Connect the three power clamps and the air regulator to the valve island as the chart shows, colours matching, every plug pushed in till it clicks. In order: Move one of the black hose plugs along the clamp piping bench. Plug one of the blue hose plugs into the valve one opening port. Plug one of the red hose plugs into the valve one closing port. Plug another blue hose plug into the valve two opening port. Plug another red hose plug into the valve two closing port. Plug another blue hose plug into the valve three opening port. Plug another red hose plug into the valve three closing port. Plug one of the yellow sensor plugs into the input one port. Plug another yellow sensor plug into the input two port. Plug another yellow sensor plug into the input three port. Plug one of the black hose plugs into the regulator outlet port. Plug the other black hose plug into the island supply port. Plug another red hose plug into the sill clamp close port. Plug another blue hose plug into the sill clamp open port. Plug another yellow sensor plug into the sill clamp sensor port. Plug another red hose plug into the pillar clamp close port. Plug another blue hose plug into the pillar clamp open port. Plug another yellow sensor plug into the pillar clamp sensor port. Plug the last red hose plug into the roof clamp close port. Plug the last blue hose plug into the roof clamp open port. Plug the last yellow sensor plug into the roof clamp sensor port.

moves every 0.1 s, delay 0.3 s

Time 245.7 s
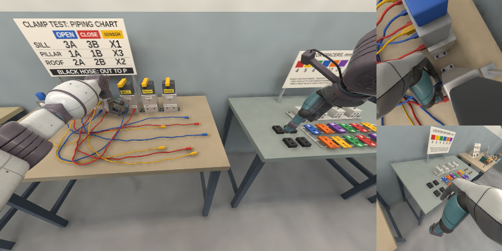C540 R589570335482598513583507555060t522503653i521613654m509554592e668538247 L394626437566571525573432500001t522460634i527434637m509444579e383569308 E496540

Lt503489496i502511494
L500499503t500501500i500501500
Li500499500
L500500501
Lt501501500i500499500
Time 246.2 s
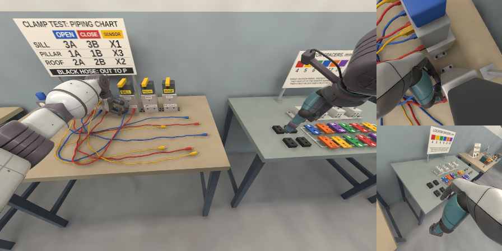C540 R589570335482598513583507555060t522503653i521613654m509554592e668538247 L394626437566571525573432500001t521460634i527434637m509444579e384569308 E496540

L500500497i500498500
L500499491t500505500i499494500m500500501
L499498482t501507500i498487498m500501506
L497495470t502508500i498487498m500502509e463505469
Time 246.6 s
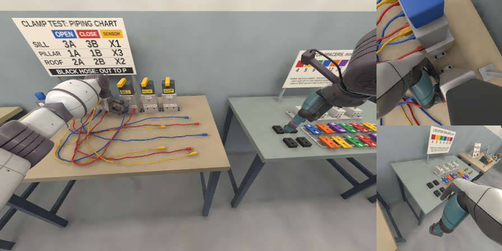C540 R589570335482598513583507555060t522503653i521613654m509554592e668537246 L394626437566571525573432500003t521462634i527432637m509444579e384569307 E496540

L494490460t502504500m500502509
L494485455502505501500t502500500i500497500m500500507
L498483457504510503500t501498499m500499505
L507484466506514504500t501497499
